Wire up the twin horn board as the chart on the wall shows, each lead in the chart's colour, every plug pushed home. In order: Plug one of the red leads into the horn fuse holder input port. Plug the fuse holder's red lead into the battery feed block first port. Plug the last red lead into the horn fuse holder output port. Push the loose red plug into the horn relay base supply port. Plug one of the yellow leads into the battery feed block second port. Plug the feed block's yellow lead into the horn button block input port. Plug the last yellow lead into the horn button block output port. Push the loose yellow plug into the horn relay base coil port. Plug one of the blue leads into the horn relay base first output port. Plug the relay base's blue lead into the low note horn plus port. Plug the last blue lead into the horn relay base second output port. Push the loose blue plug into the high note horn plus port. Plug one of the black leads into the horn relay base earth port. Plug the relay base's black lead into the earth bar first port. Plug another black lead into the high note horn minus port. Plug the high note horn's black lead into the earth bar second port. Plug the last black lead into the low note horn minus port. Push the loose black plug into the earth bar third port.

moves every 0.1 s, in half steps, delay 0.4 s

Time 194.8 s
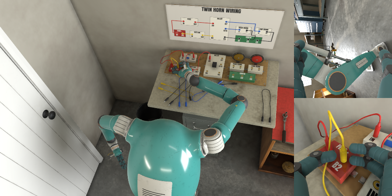C555 R491857553457530585590502544020t500481630i512518630m488518630e574842455 L378973422541537417480593531126t500575645i512426647m488426647e364878466

R536468463480512500500
R545474463467518501500
R548484464456524500500
R552488462452526501500
R555494459452526499500
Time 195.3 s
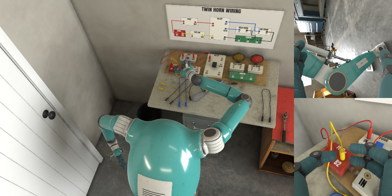C555 R496849546461535585592505540020t500481630i512518630m488518630e580833452 L378973422541537417480593531126t500575645i512426647m488426647e364878466

R561496457452524499500
R562502453451522496500
R564506449452524494500
R562512449453524492500
R557518449455524489500e496468498
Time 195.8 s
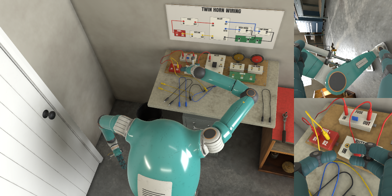C555 R511847535479568570598516513020t500481630i512518630m488518630e584818450 L378973422541537417480593531126t500575645i512426647m488426647e364878466

R553524449455524487500
R545528452455528487500
R537534455455530487500
R527534464457530488500
R521534472461530489500
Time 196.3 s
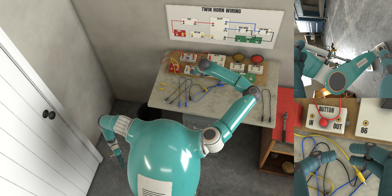C555 R528851520497592538599509486020t500481630i512518630m488518630e584810448 L378973422541537417480593531126t500575645i512426647m488426647e364878466

R513534480466524492500
R507532488476518496500
R502520495487510499500
hold
hold
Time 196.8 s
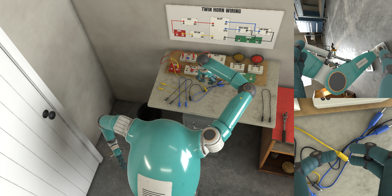C555 R535862510512599498591488460020t500481630i512518630m488518630e578810454 L378973422541537417480593531126t500575645i512426647m488426647e364878466

hold
R499488497499486502500
R495478496498472505500
R492476492497458512500
R491484490498448514500
R490490487498444514500
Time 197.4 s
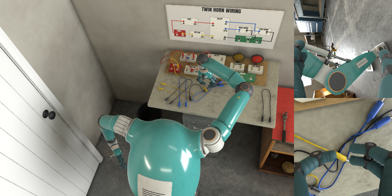C555 R535863509512599494590486459020t500481630i512518630m488518630e577811455 L378973422541537417480593531126t500575645i512426647m488426647e364878466

R488498488498442514500
R488506488501442513500
R490514489502446514500
R495522491501456512500
R498528495501468507500
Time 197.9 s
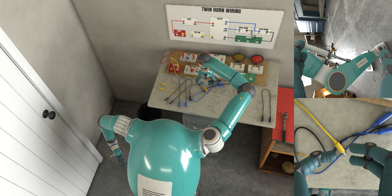C555 R533858507504600496600496501020t500481630i512518630m488518630e580812453 L378973422541537417480593531126t500575645i512426647m488426647e364878466

R496520498501482503500
hold
hold
hold
hold
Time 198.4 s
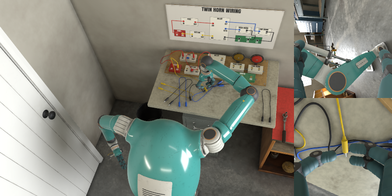C555 R531863505496600497591505541020t500481630i512518630m488518630e583816450 L378973422541537417480593531126t500575645i512426647m488426647e364878466

hold
hold
hold
hold
hold
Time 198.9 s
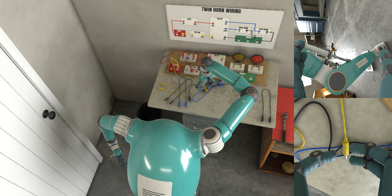C555 R531864505496600497591505542020t500481630i512518630m488518630e583816450 L378973422541537417480593531126t500575645i512426647m488426647e364878466

hold
hold
hold
hold
hold
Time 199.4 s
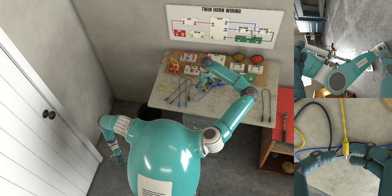C555 R531864505496600497591505542020t500481630i512518630m488518630e583816450 L378973422541537417480593531126t500575645i512426647m488426647e364878466

hold
hold
hold
hold
hold
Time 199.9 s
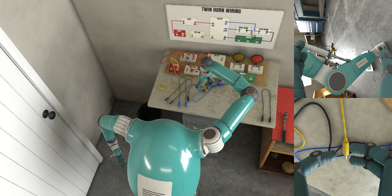C555 R531864505496600497591505542020t500481630i512518630m488518630e583816450 L378973422541537417480593531126t500575645i512426647m488426647e364878466

hold
hold
hold
hold
R503520503503502497500
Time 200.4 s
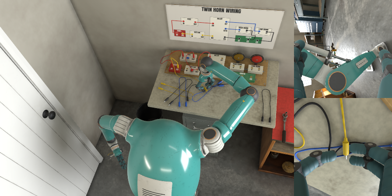C555 R531864505496600497591505541020t500481630i512518630m488518630e583816450 L378973422541537417480593531126t500575645i512426647m488426647e364878466

R505538509506502492500
R504538506503502493500
R501528503
R500520500t500501500
R500514500
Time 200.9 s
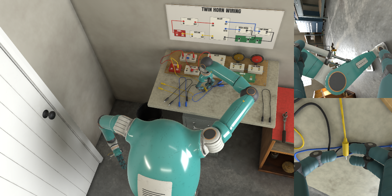C555 R531866505497600499591503541020t500481630i512518630m488518630e583817451 L378973422541537417480593531126t500575645i512426647m488426647e364878466

hold
hold
Rt500503500i500497500m500497500
Rt500504500i500495500m500495500
R502506501
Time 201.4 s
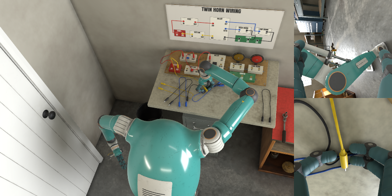C555 R531872506500600500592500540019t500481629i512518630m488518630e583819451 L378973422541537417480593531126t500575645i512426647m488426647e364878466

Rt500504501i500496501m500496501
Ri500496501m500496501
Rt500503500i500496500m500495500
Rt500504500i500495500m500495500
Rt500499500i500495500m500501500
